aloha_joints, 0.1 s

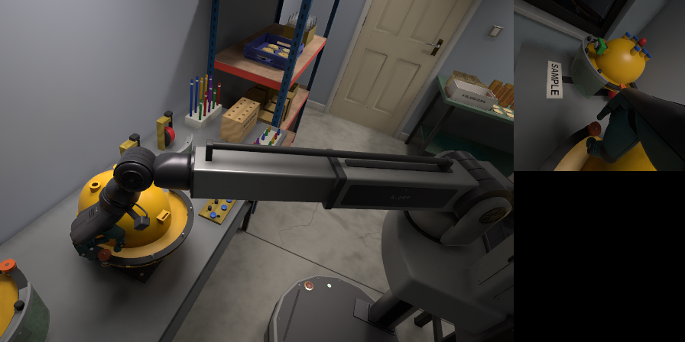R joints -29 89 257 11 -61 -22, 741 435 190, -7 -9 -99, 66 74 -11, 18, tips 14 22 122, 15 73 123, 6 36 86, -9 31 75, -18 32 66. Torso joints 689. Base. Camera 395 671 782, 18 -74 -65, -91 -38 18
[-0.508, 1.562, 0.257, 0.192, -1.061, -0.388, 0.19, 0.014, 0.022, 0.122, 0.015, 0.073, 0.123, 0.006, 0.036, 0.086, -0.009, 0.031, 0.075, -0.018, 0.032, 0.066, 0.689, 0.000, 0.000, 0.000]

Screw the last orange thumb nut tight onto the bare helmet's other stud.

[-0.504, 1.599, 0.256, 0.190, -1.100, -0.384, 0.19, 0.015, 0.021, 0.122, 0.015, 0.072, 0.123, 0.006, 0.036, 0.086, -0.009, 0.032, 0.077, -0.018, 0.033, 0.068, 0.689, 0.000, 0.000, 0.000]
